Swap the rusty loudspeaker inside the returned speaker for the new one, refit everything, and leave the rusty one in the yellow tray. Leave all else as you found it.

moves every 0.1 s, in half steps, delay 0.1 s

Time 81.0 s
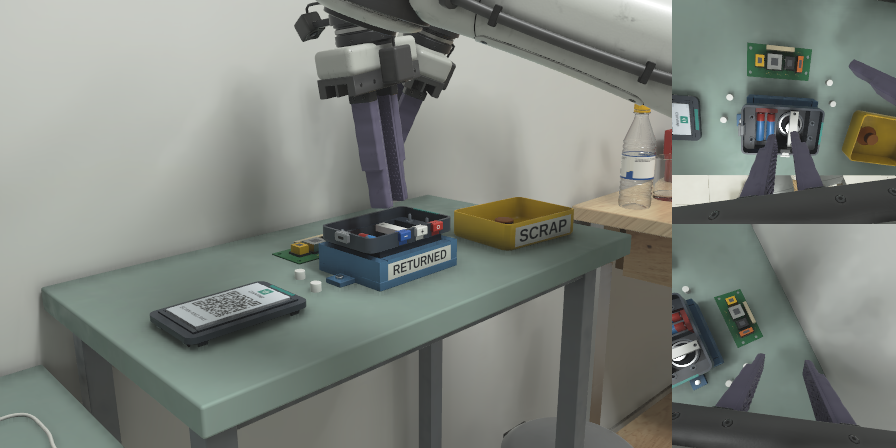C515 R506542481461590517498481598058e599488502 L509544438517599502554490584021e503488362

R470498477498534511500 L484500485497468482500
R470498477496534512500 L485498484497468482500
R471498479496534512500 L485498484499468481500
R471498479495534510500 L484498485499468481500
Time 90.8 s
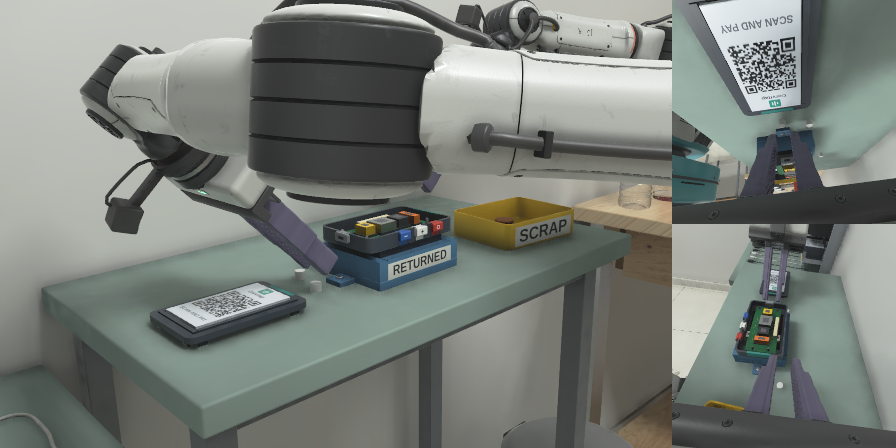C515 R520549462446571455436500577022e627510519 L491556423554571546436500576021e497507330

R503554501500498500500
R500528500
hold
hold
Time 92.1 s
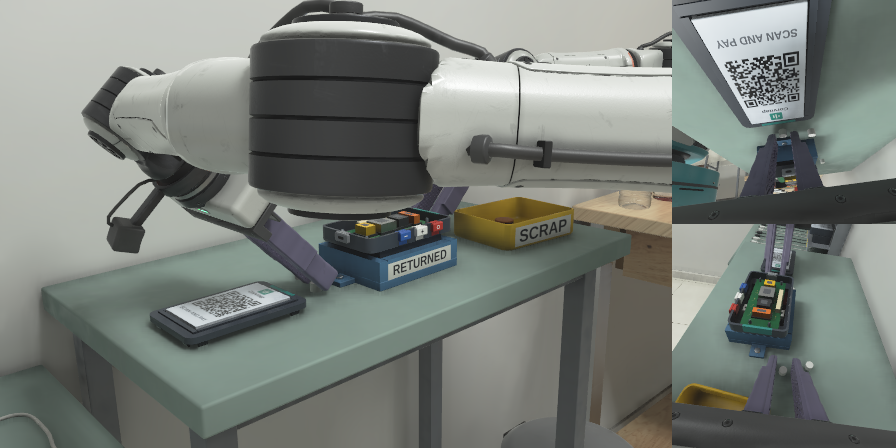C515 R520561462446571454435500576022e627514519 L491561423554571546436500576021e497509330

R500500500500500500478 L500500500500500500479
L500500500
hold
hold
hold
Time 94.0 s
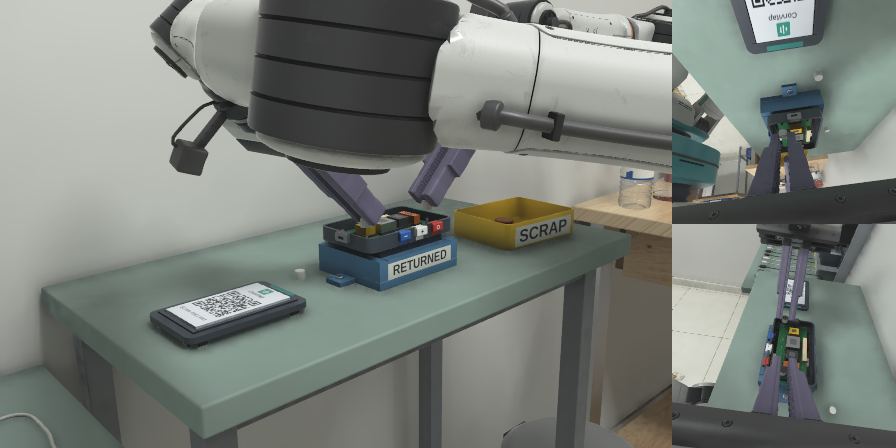C515 R520545443446571455436500576011e618505516 L504545428554571546436500576011e498502329

hold
hold
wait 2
R498510501 L500508500
R498518501 L500518500e500500500
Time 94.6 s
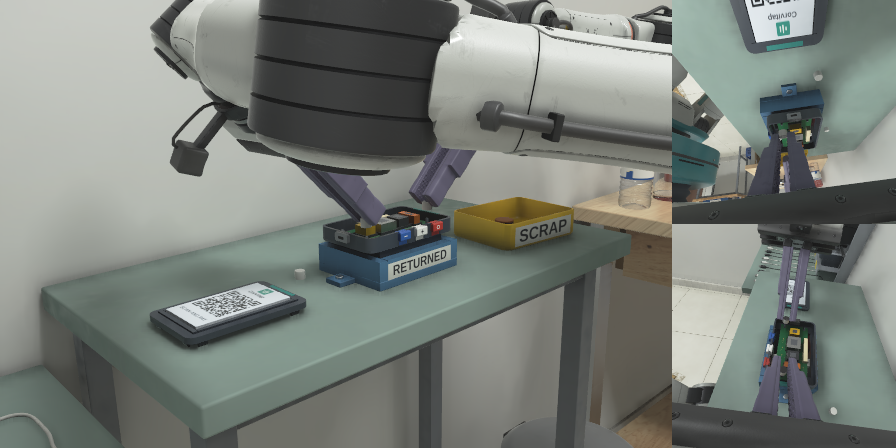C515 R520545443446571454435500576011e618505516 L504545428554571546435500576011e498503329

R500520500 L500520500
R500514500e503500501 L500514500
R500508500 L499510498
hold
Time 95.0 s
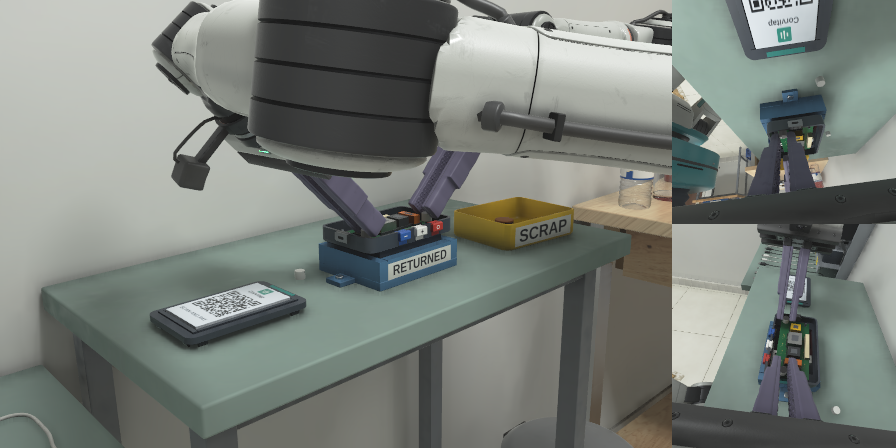C515 R520548443446571454435500576011e618506516 L504548428554571546436500576011e498503328

L500500500
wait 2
R500506500 L500506500
R500512500 L500512500
R500518500 L500518500
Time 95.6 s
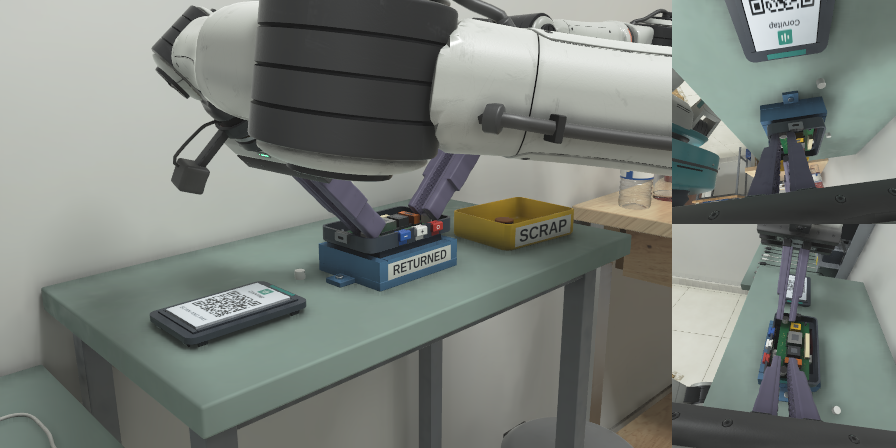C515 R520549443446570454435500576011e619506517 L504549428554570546435500576011e498503328

R500520500 L500520500
hold
hold
R498514501 L500514500
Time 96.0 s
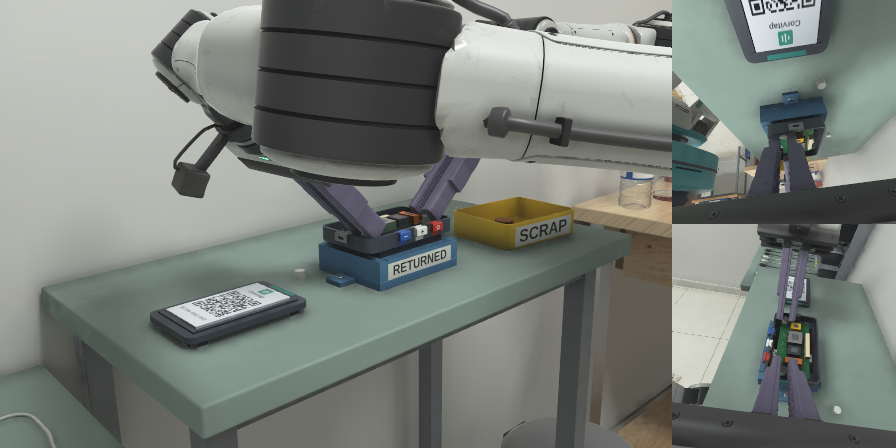C515 R520549443445570454436499576011e619507517 L504549428554570547435499576011e498504328

R498508501 L500508500
R500504500 L500502500
R500500500 L500496500
hold
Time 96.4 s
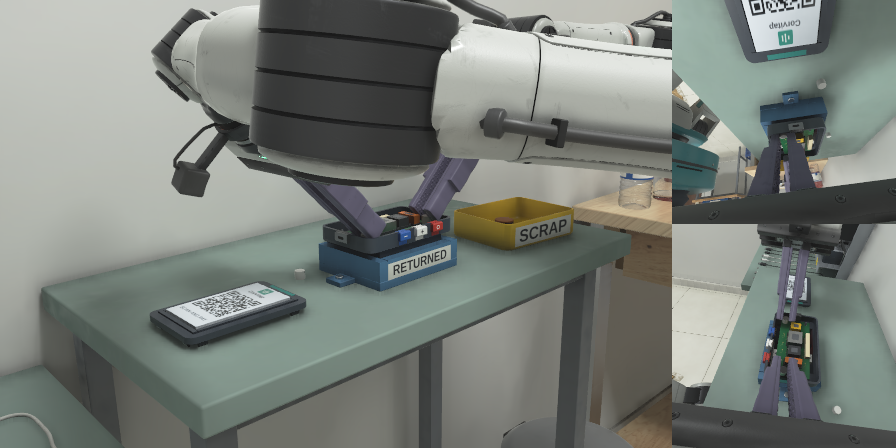C515 R520549443446570454435500576011e619506517 L504549428554570546435500576011e498504328

hold
L500496500
hold
hold
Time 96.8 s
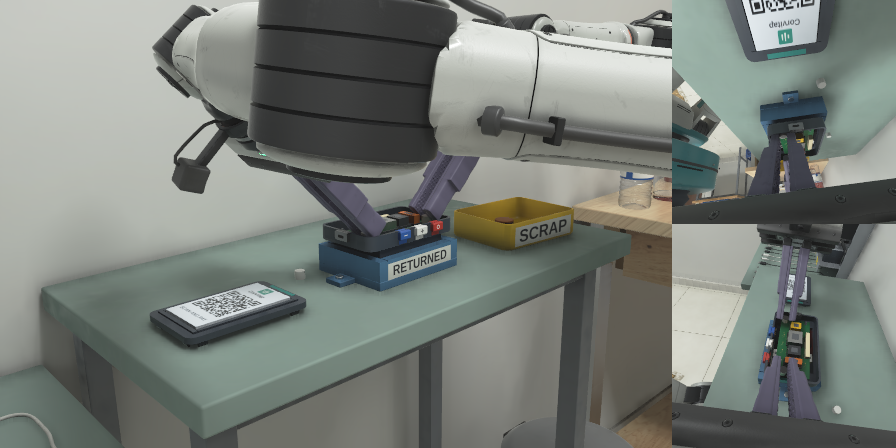C515 R520549443446571454435500576011e619506516 L504549428554571546436500576011e498503328

hold
R500498500 L500502500
R500496500 L500504500
hold
hold
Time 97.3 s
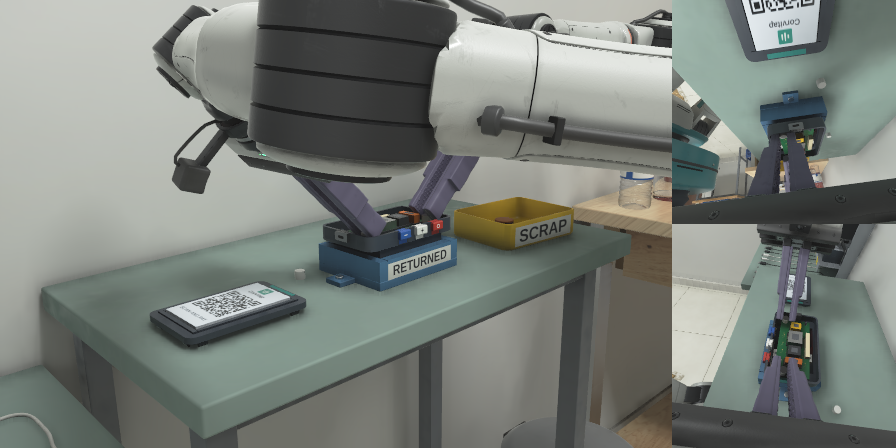C515 R520549443446571454435500576011e618506516 L504549428554571546436500576011e498504328

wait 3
R500500500
R500502500500500500510 L500500500500500500510
R500504500500500500507 L500500500500500500505
hold
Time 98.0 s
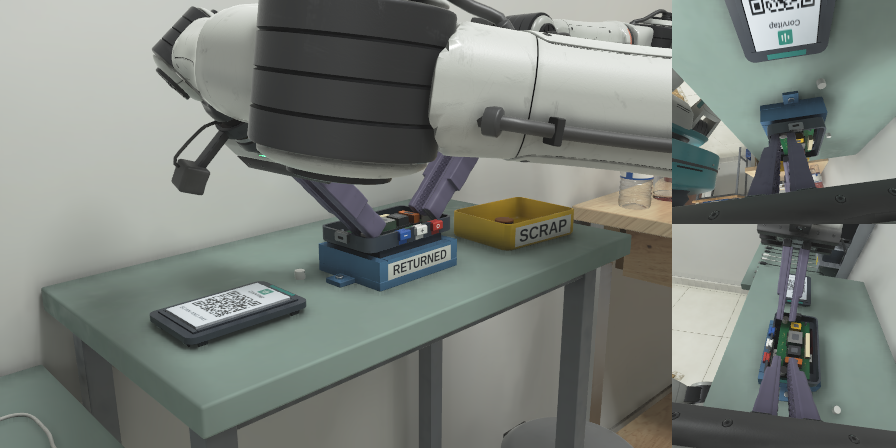C515 R520549443446571454435500576011e618506516 L504549428554571546435500576011e498504328

R500500500
hold
R500500500
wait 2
R499476503 L498482501
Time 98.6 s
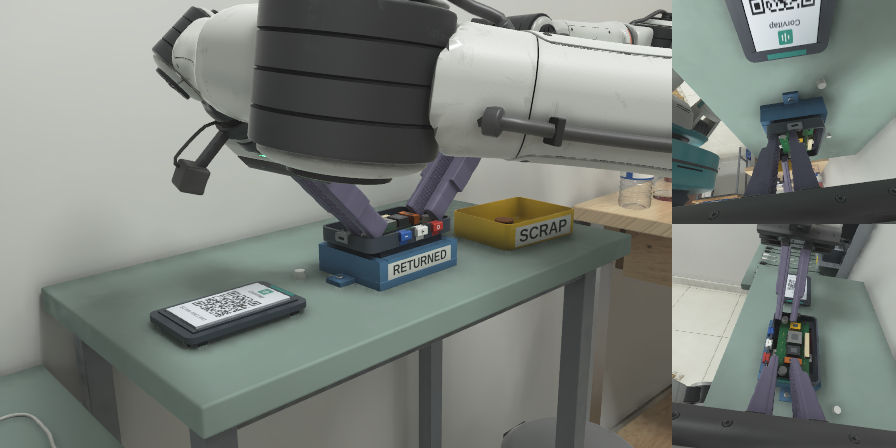C515 R520549443446571454435500576018e618506516 L504549428554571546435500576016e498504328

R497454510 L493464503
R485454540 L467460508
R471472575 L440470516
R464490597 L421492524
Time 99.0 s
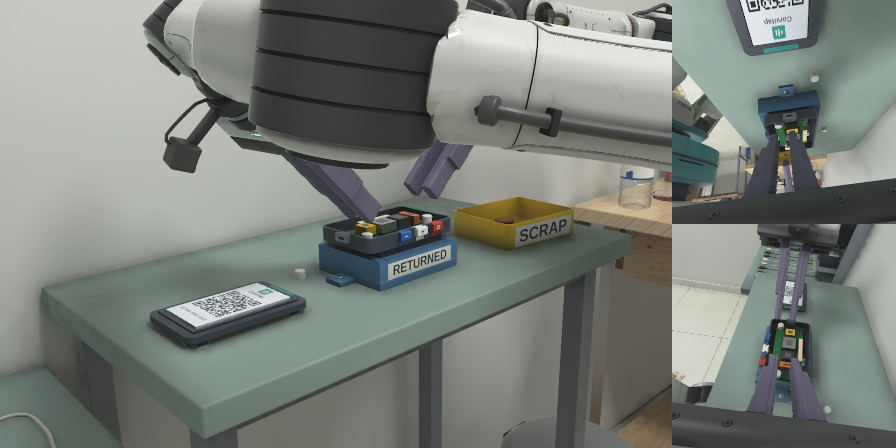C515 R518541449446571455435500576018e619505516 L499542429554571546435500576016e497501334

R466506596500500500504 L422514521500500500506
R475542569e503522503 L447546514e496518544
R486576537 L477570507e496520519
R493574515501502502500 L492566501e496524501
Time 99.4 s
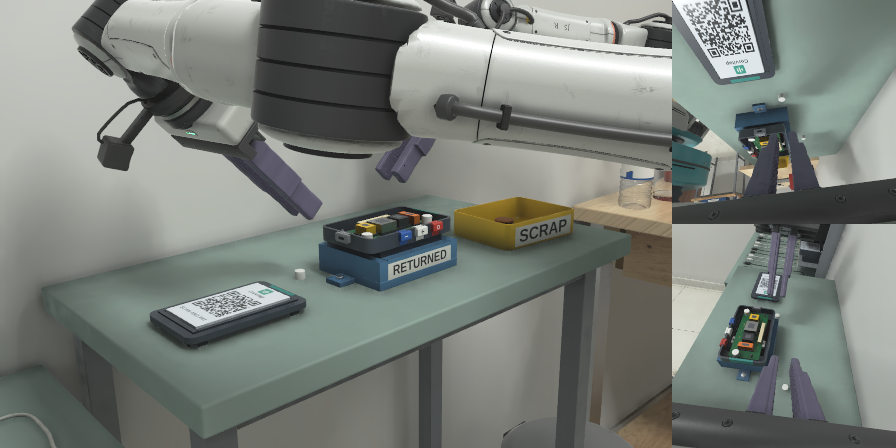C515 R512544466447571454435500576018e620508517 L487546433555570546436500577016e496504343

R498554505 L498544501
R500528500 L502522499
hold
hold
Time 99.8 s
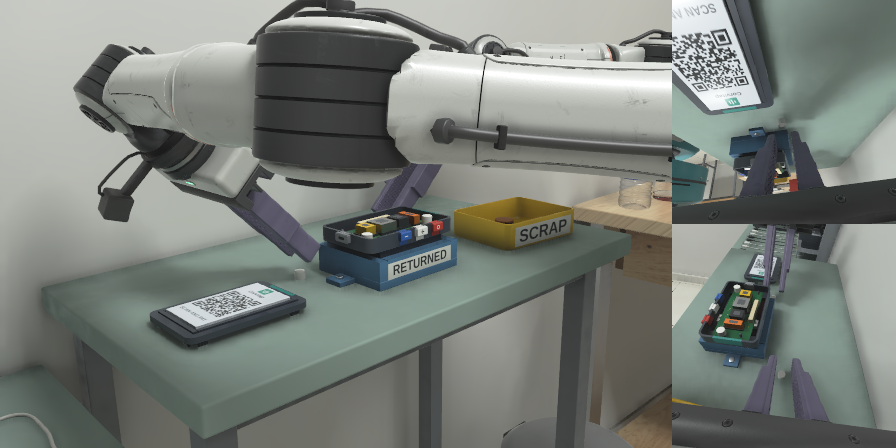C515 R511556468446570455436500577022e620514518 L486556433554570546436500577022e496508343

hold
hold
R501510497 L500508500
R501518497 L500518500
R500522500 L500522500
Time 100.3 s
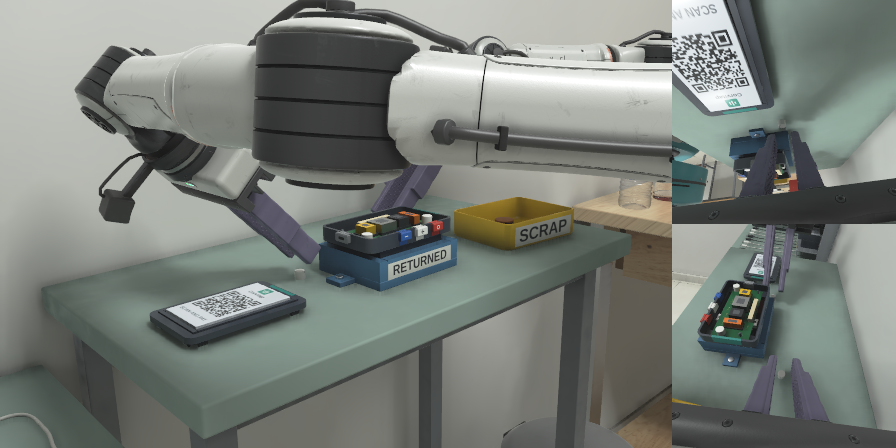C515 R511557468445571455436500577022e620514518 L486557433554571546435500576022e496508343

R500518500 L500518500
R500510500 L500510500
hold
hold
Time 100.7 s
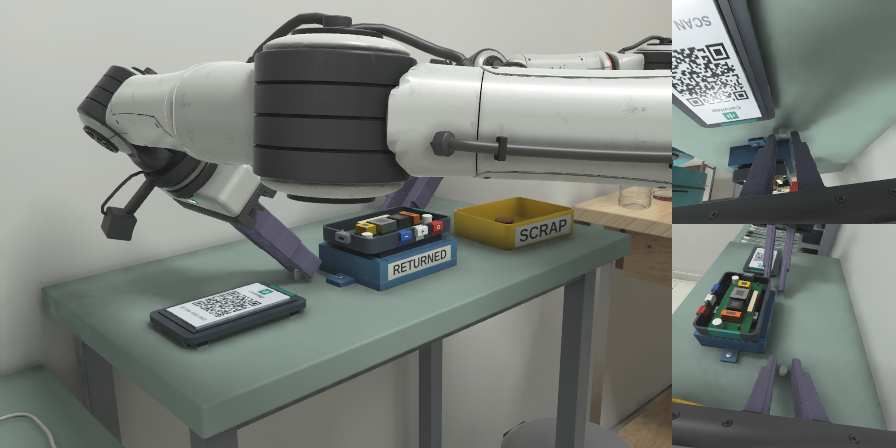C515 R511561468446571455436500577022e621515518 L486560433554571546435500576022e496510343

R500500500500500500478 L500500500498500501478
hold
L500500500500500500500
hold
hold
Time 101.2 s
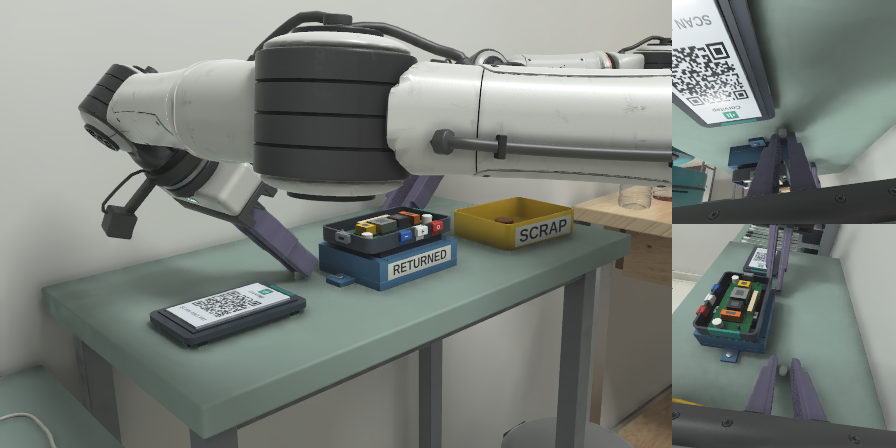C515 R511561468446571455436500577011e621515518 L486560433554571545435500576011e496509343

hold
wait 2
R500476500 L500482500
R501450497 L500460500
R503430486 L503434501
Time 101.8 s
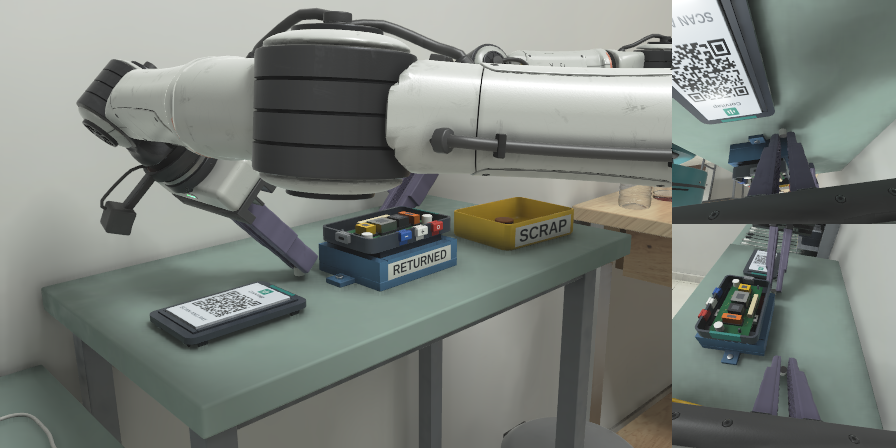C515 R511557468445570455436500577011e621515518 L486558433554571546435500576011e496509343

R507426467 L510424503
R513450439 L537440507
R518482418 L561466513
R516498425 L556490513e504486477
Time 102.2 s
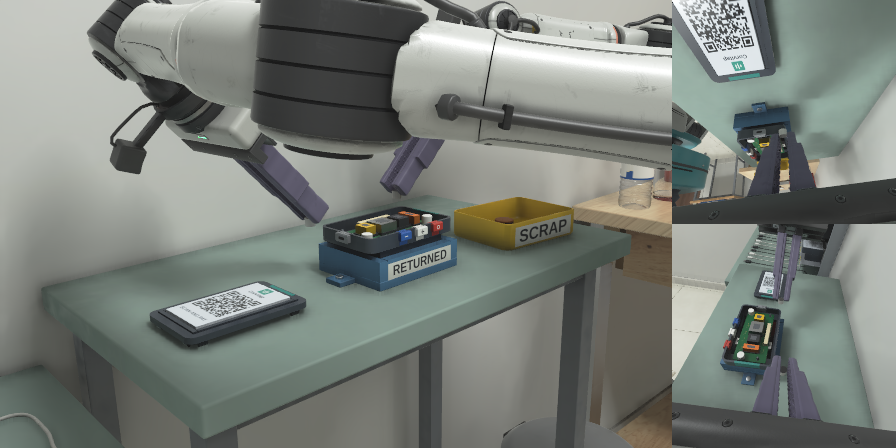C515 R514545456445571455436499577011e619507517 L493544435554571545435500576011e497502341

R512500448e492482495 L537502507
R508500476e497488497 L517504504
R502500493
L500502500
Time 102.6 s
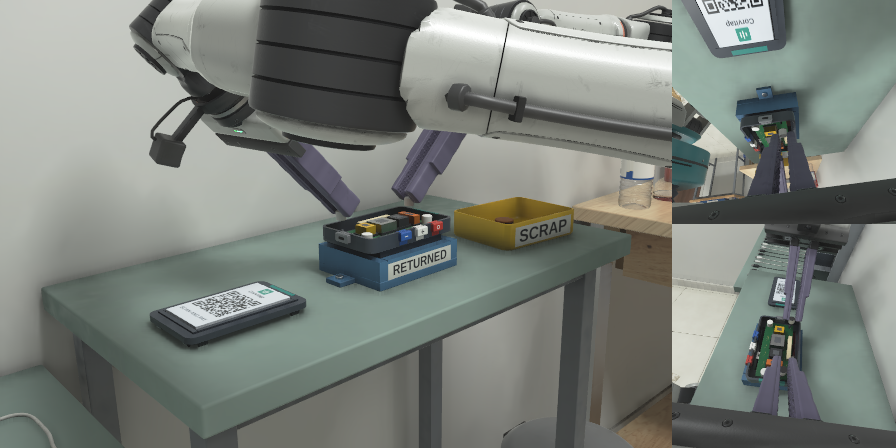C515 R516545449445571455436500577011e617505516 L498544436554571546435500576011e497501339

hold
hold
hold
hold
R500508500 L502510499
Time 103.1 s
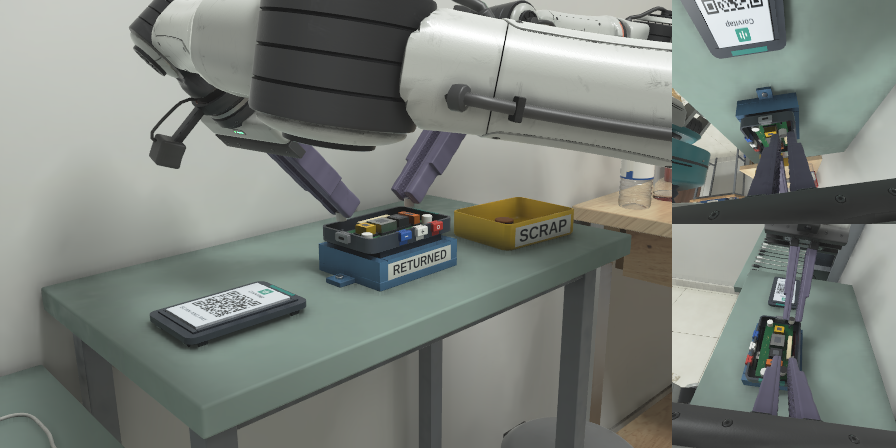C515 R515545449446571455436500577011e617505516 L498545436554571546435500576011e497501339

R501516497 L502518499
R502520499 L502520499
R500516500 L500516500
R498510501
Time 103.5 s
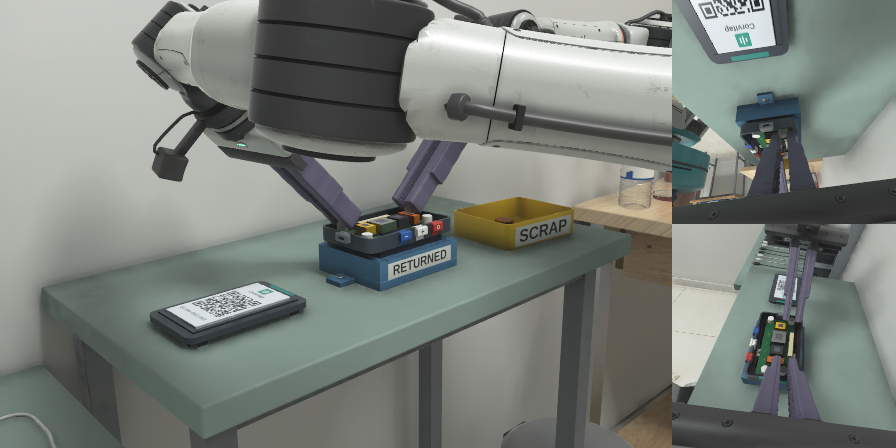C515 R516548449446571455436500577011e617507516 L498548436554571545436500576011e497503338

hold
R500500500 L500500500
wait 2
R500506500 L500506500
R500512500 L500512500
R500518500 L500516500
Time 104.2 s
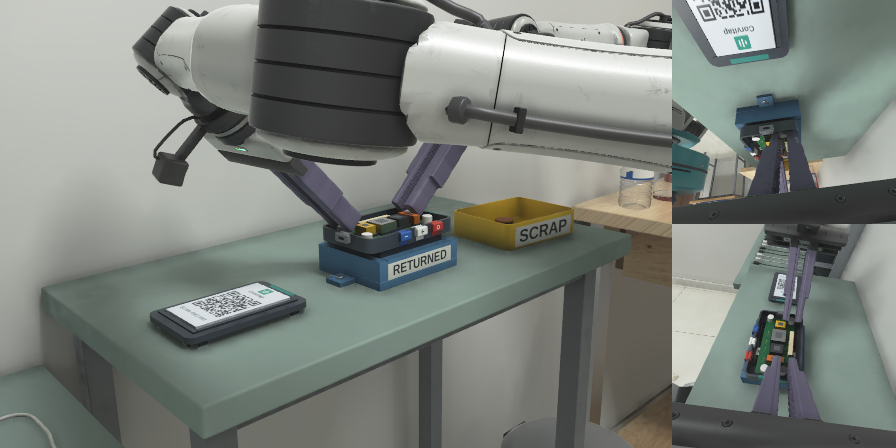C515 R516549449445570455436499577011e618507516 L498549436554571546435500576011e497503338

R500522500 L500522500
R500520500500500496500
L500520500
R500514500 L500514500
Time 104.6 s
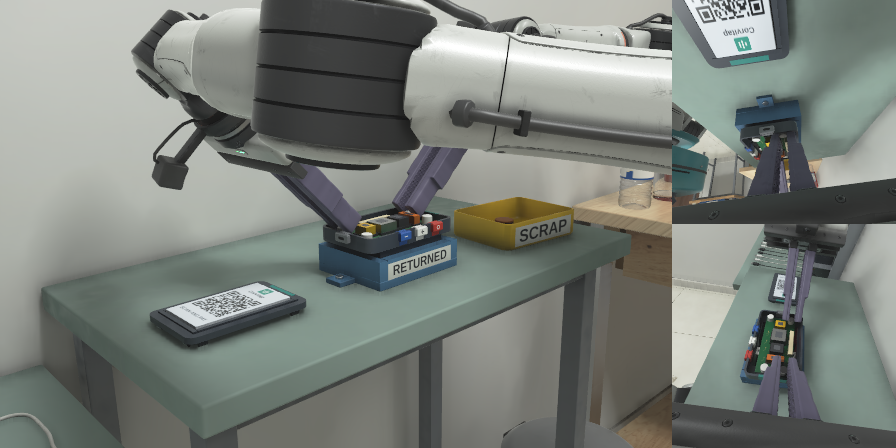C515 R516549449445570455436499577011e618508516 L498549436554570547435499576011e496504338

R500508500 L500506500
R500504500 L500500500
R500500500 L500496500
L500494500
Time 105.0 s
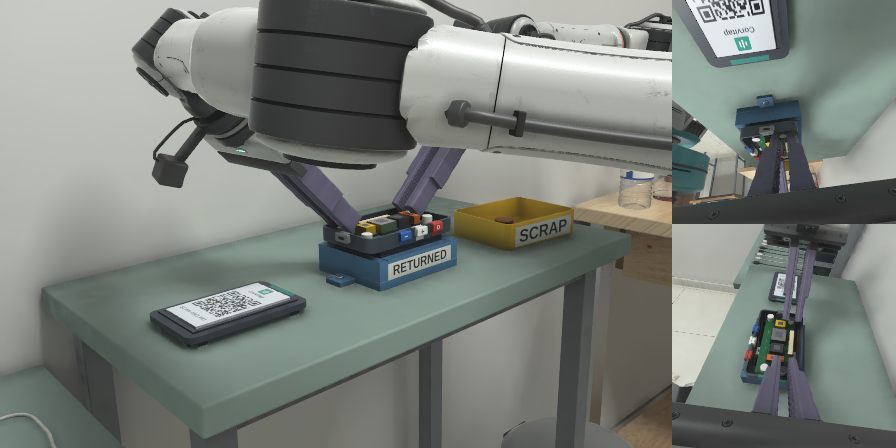C515 R516549449446571455436500577011e617507516 L498549436554571545435500576011e497504338

hold
hold
hold
hold
R500498500 L500500500
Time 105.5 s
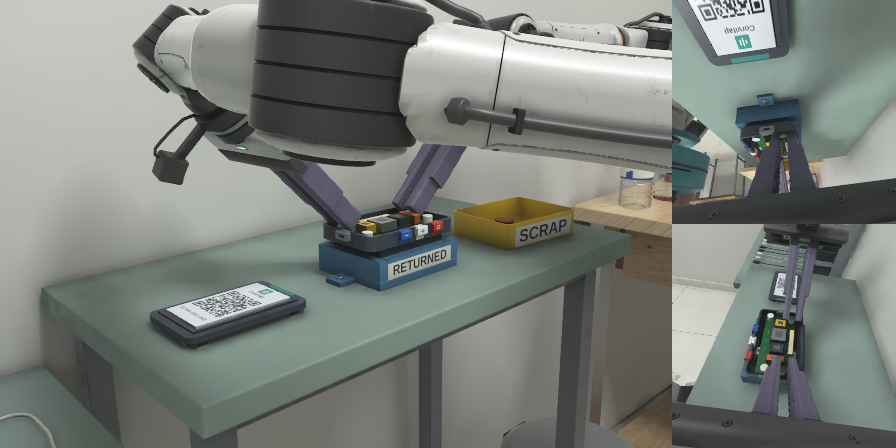C515 R516549449446571455436500577011e617507516 L498548436554571545435500576011e497503338

R500496500 L500504500
hold
hold
hold
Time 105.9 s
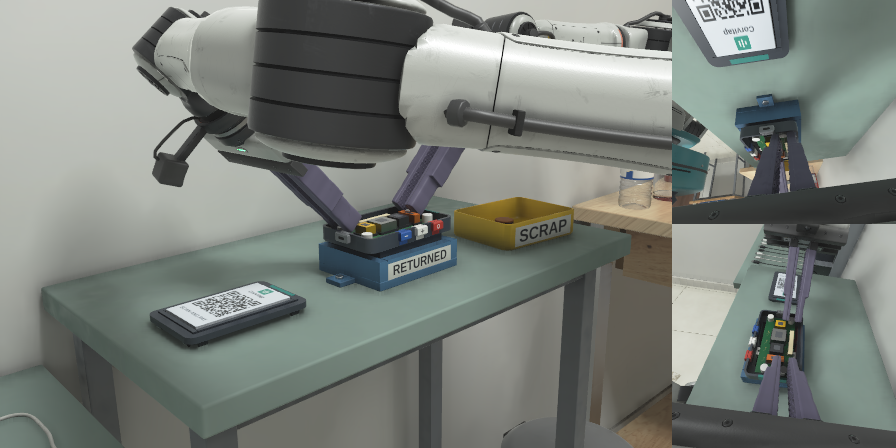C515 R516549449446571455436500577011e617507516 L498549436554571546435500576011e497504338

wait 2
R500500500
R500502500500500500510 L500500500500500500510
R500502500500500500507 L500500500500500500505
R499502498
hold
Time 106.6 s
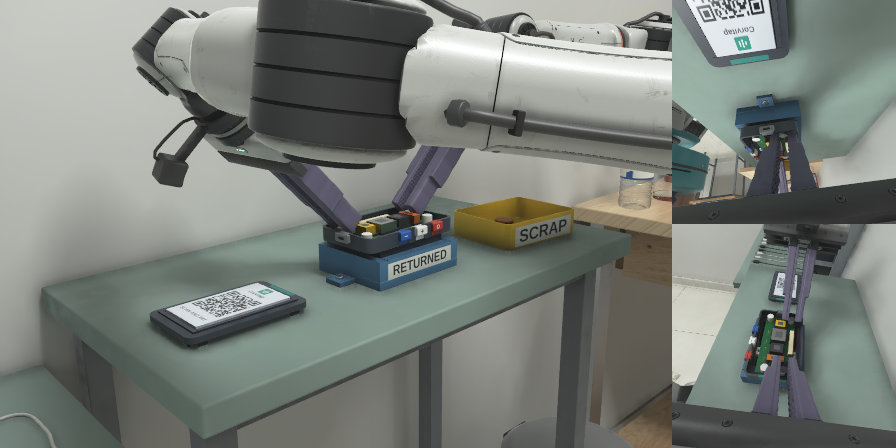C515 R516549449446571455436500577011e617507516 L498549436554571545436500576020e497504338

hold
hold
hold
hold
R501478502 L499480498
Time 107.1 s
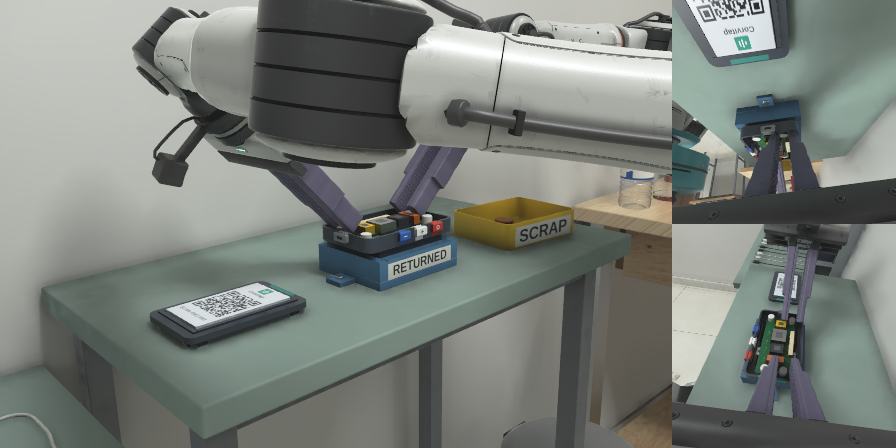C515 R516549448446571455436500577018e617507516 L498549436554571546435500576016e497504338

R508456505 L496460495499500503500
R534456517 L485462482493500509500
R561468530500498500540 L473476469485500516500
R559484531498498501540 L464492462479500523500e509462501
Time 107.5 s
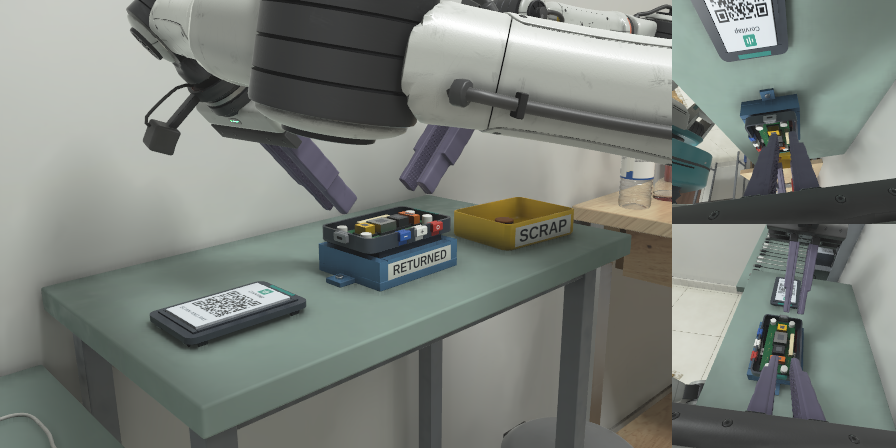C515 R521542451446571455436500577018e620505517 L496542433551575543435500576016e497500338

R545494522500498500540 L460502456478500526540e509460501
R523500510500498500540 L454506453478500526540
R506500504500500500529 L454506453478502528540
R500502500 L456504452477502528540
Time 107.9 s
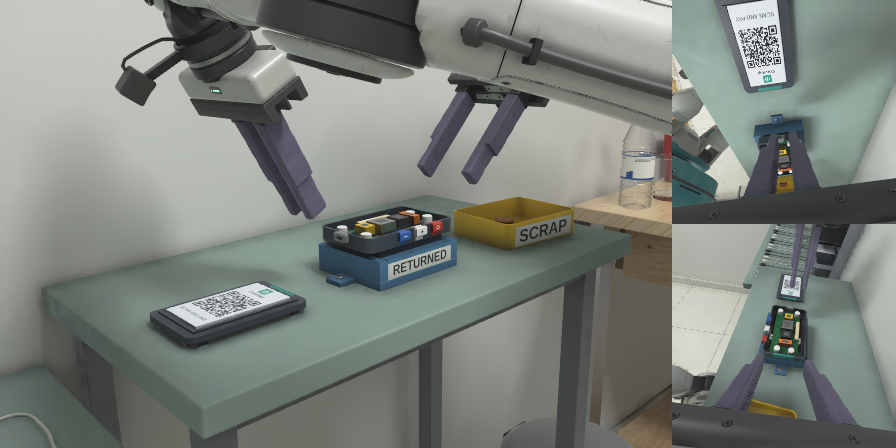C515 R529540455446570454435500576069e631506519 L487542423535589530435500576016e499493338

L456504452476500526540
L456504452478500526540
L456502452478500526540
L457504454478500526540
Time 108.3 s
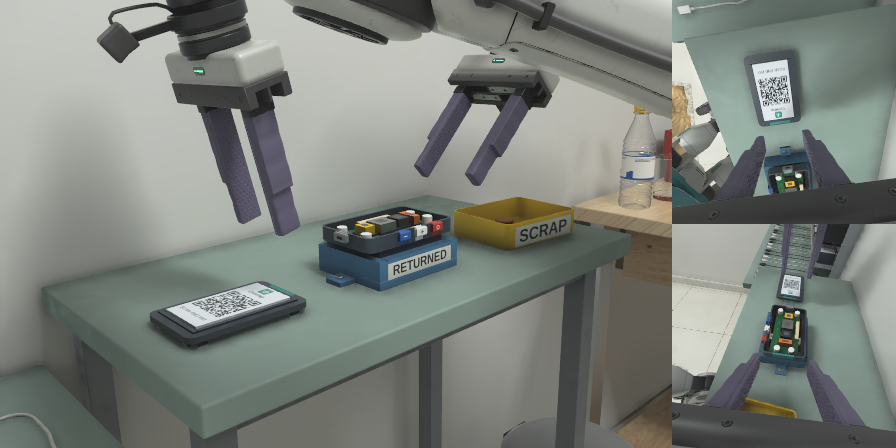C515 R529540455446571454435500576070e631506519 L476543412514598512436500577064e501487338

L461510459480500525536e509478501
L471534468484500519500
L481558479491500510500
L490560491497500503500
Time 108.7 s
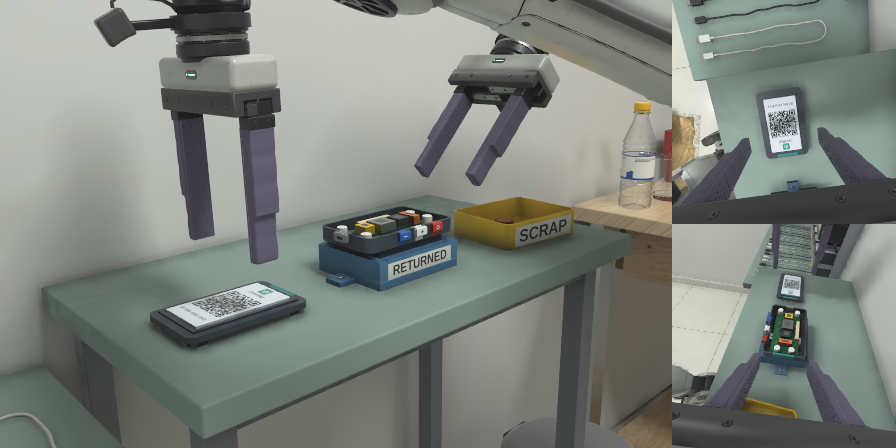C515 R529540455446571454435500576070e631506519 L469550405500600500436500577100e501486337

L497544497
L500522500
hold
hold
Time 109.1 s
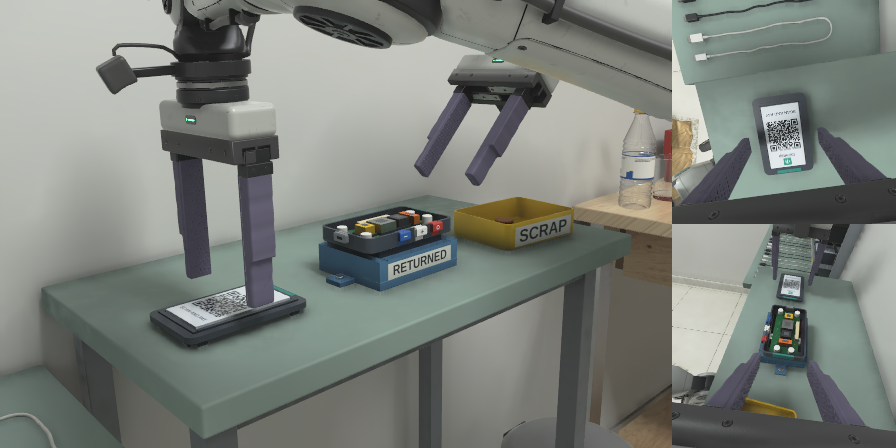C515 R529540455446571454435500576070e631506519 L469556404500600500436500577100e501488336

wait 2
L500512500
L500526500
L500528500500502500500
L500520500
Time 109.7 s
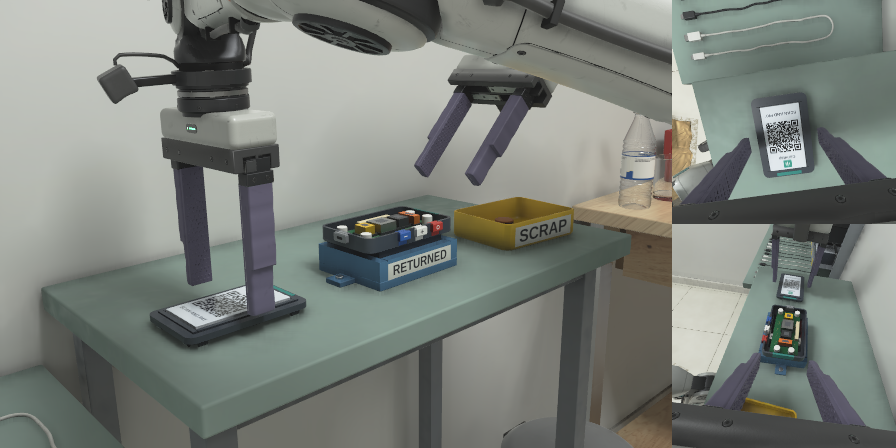C515 R529540455446571454435500576070e631506519 L469559404500600500436500577100e500489336

L502512499
hold
hold
L500500500500500500475
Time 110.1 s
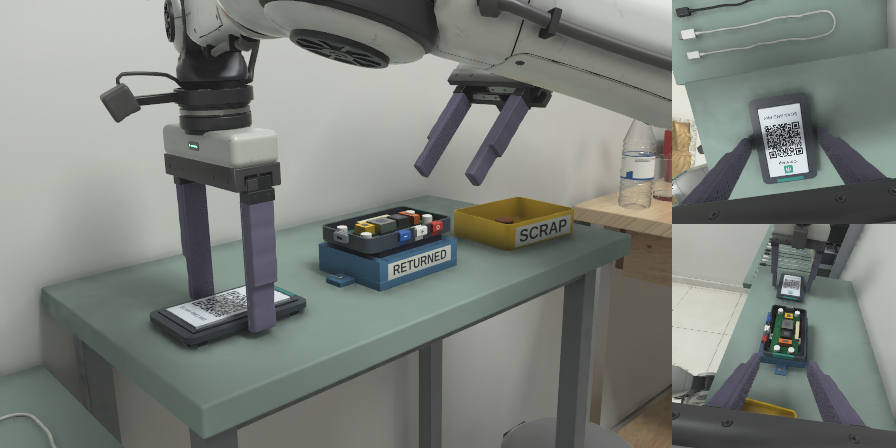C515 R529540455446571454435500576070e631506519 L469562404500600500436500577100e500491336

hold
hold
hold
hold
hold
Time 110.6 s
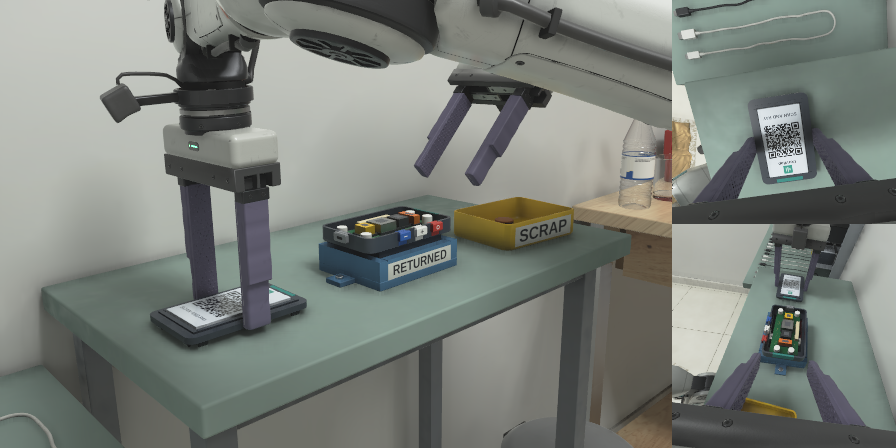C515 R529540455446571454435500576070e631506519 L469562404500600500436500577083e500491336

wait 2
L500476500
L501450502
L511428511
L525424520
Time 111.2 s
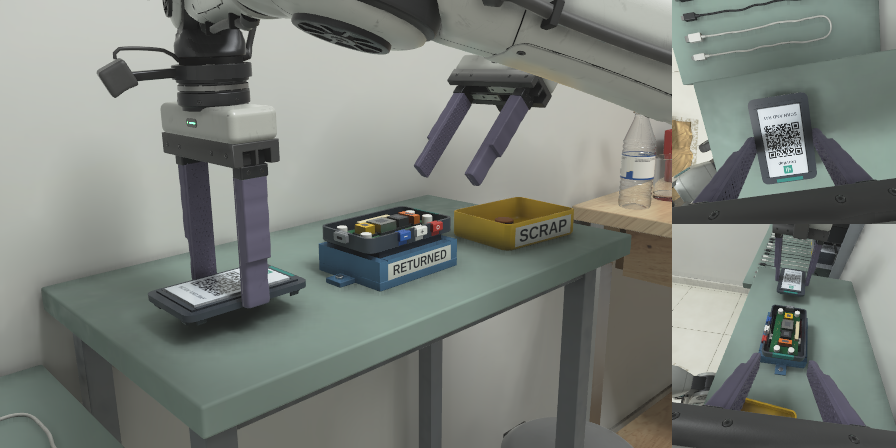C515 R528540455446571454435500576070e631506519 L470553405500600500436500577083e501487337

L547450540e513466527
L569482557
L579498566500498500500
L581500567500498500500
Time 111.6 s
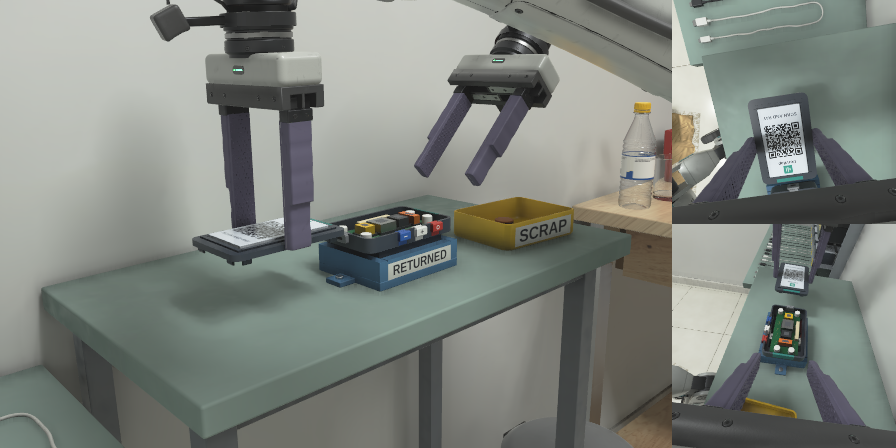C515 R528540455446571454435500576070e631506519 L483546416500600500436500577083e503482344

L579500568
L579500568
L579502566e518484557
L575500563e519484557
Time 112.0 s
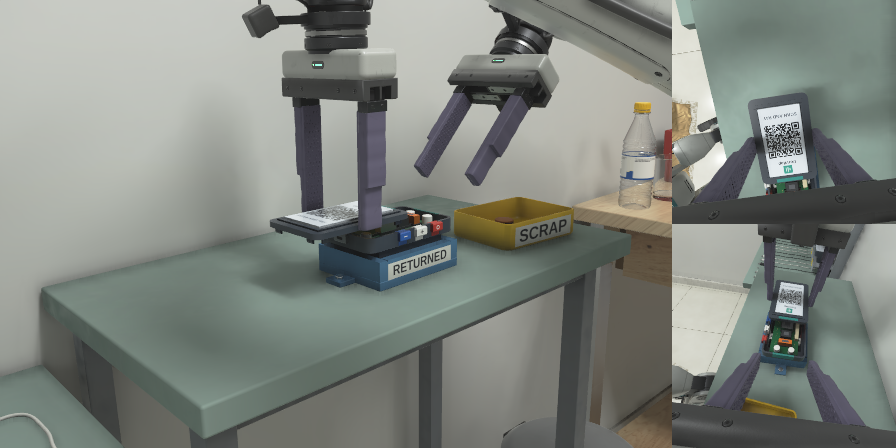C515 R528540455446571454435500576070e631506519 L501546431500600499436500577083e506479356

L557498549e517490545
L538500533e511496530
L519500516
hold
